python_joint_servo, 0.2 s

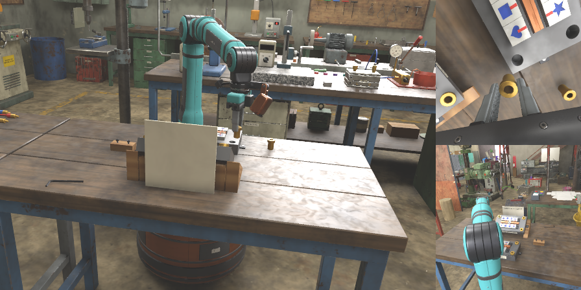R joints -40 -5 104 0 80 -47, 477 347 109, 1 1 -100, -100 6 0, 28. Base. Camera 1677 691 524, -88 -30 -36, -34 94 5
arm.servo_j([-0.695, -0.094, 1.823, 0.000, 1.403, -0.812])
arm.gripper.move(0.028)
base.move(0.000, 0.000, 0.000)

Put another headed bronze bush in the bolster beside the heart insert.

arm.servo_j([-0.693, -0.141, 1.878, 0.000, 1.401, -0.814])
arm.gripper.move(0.000)
